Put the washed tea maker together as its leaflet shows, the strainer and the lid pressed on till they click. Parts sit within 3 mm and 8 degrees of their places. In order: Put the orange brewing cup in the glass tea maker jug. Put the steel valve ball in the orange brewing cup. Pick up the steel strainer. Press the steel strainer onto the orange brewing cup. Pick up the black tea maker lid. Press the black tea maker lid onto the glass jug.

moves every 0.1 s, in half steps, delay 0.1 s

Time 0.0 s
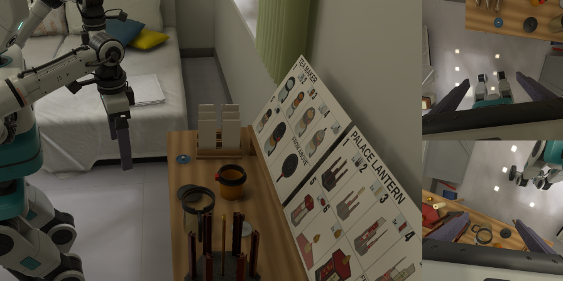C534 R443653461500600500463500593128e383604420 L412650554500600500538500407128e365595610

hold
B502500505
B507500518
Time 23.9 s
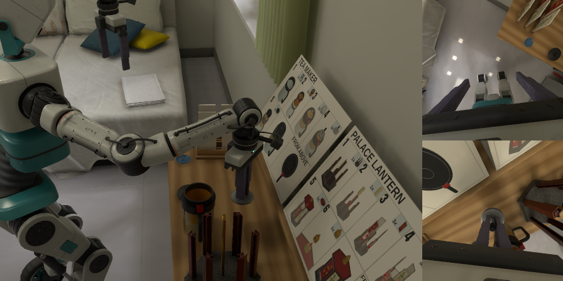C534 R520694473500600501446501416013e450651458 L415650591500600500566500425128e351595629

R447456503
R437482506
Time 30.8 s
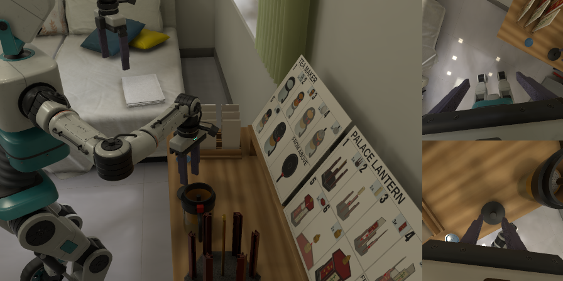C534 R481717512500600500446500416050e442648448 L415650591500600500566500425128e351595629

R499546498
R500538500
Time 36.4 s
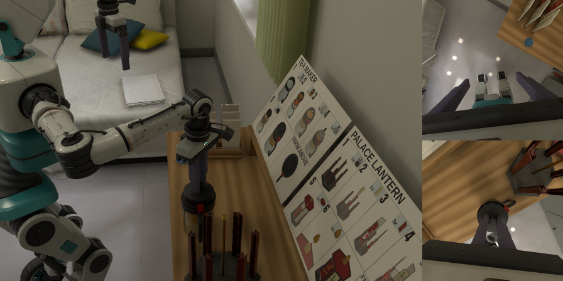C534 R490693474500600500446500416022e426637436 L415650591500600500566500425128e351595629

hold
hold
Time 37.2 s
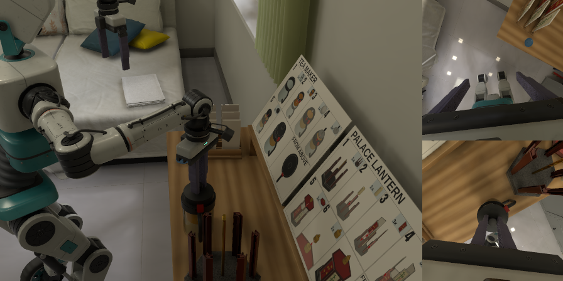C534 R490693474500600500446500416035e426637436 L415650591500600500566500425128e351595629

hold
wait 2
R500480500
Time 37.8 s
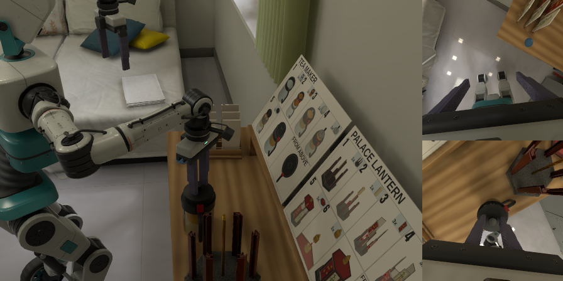C534 R490690474500600500446500416038e427637437 L415650591500600500566500425128e351595629

R511438472500500500540
R519442454500500500540e513492509
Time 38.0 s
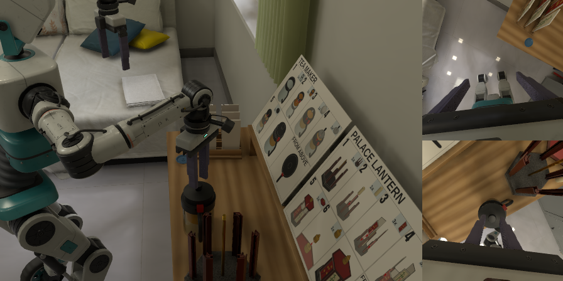C534 R491683472500600500446500416038e428638437 L415650591500600500566500425128e351595629

R526450440500500500540e511478510
R528458435500500500540e509476510
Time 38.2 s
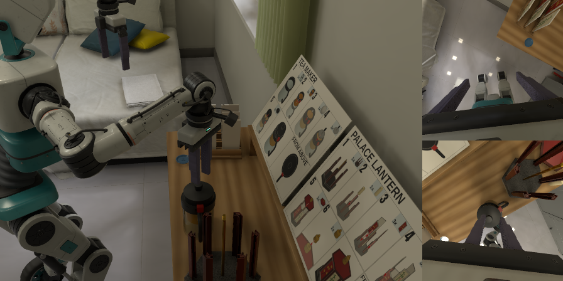C534 R493678468500600500446500416038e429637438 L415650591500600500566500425128e351595629

R527464437500500500540e507476511
R522472449498500501540e505474511
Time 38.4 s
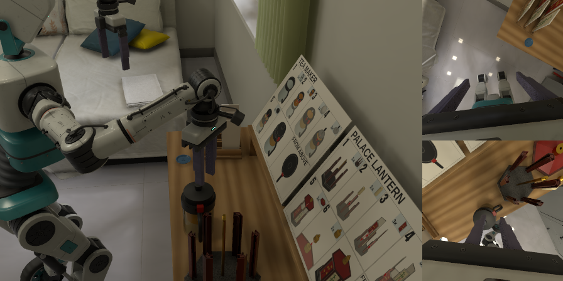C534 R496673460500600501446501416038e430634439 L415650591500600500566500425128e351595629

R515480463498500499540e502474508
R509488481498500499540e499484504
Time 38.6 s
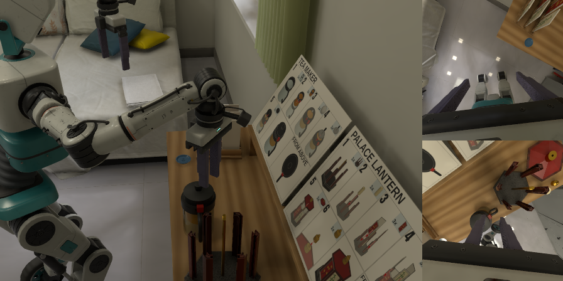C534 R498670454499600501446500416038e431632440 L415650591500600500566500425128e351595629

R503496495499500498540
R502500499500500500540
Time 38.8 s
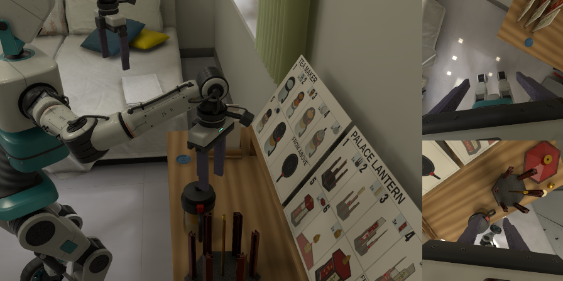C534 R499668452500600500446500416077e431630441 L415650591500600500566500425128e351595629

R500500500500500500540
R500502500500500500539
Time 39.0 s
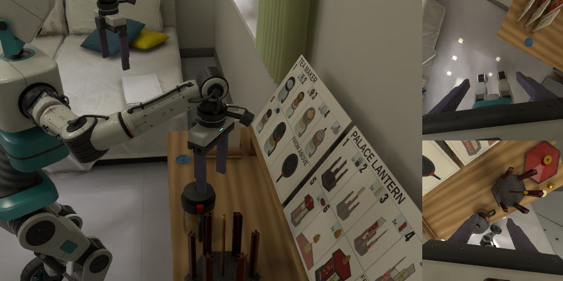C534 R499668452500600501446500416099e431630441 L415650591500600500566500425128e351595629

R500500500
hold
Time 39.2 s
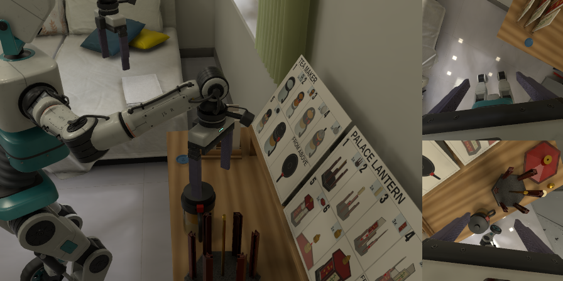C534 R499668452500600501446500416128e431630441 L415650591500600500566500425128e351595629

hold
hold
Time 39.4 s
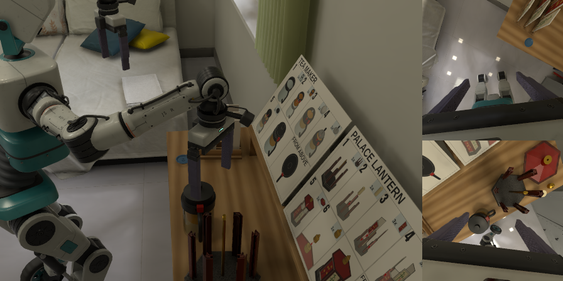C534 R499668452500600501446500416128e431630441 L415650591500600500566500425128e351595629

hold
hold
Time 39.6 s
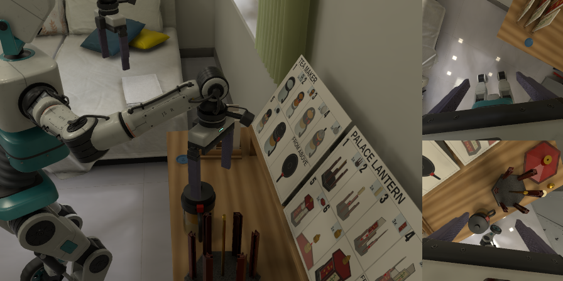C534 R499668452500600501446500416128e431630441 L415650591500600500566500425128e351595629

hold
hold
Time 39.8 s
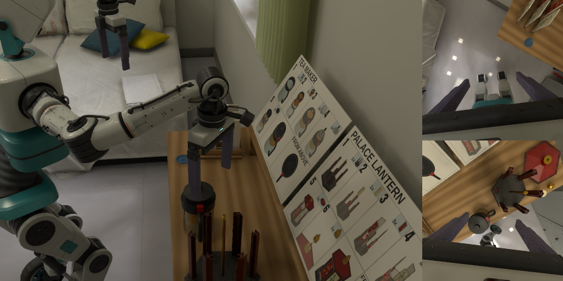C534 R499668452500600501446500416128e431630441 L415650591500600500566500425128e351595629

hold
hold
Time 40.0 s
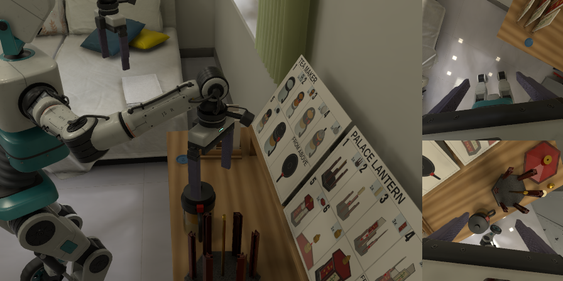C534 R499668452500600501446500416128e431630441 L415650591500600500566500425128e351595629

done
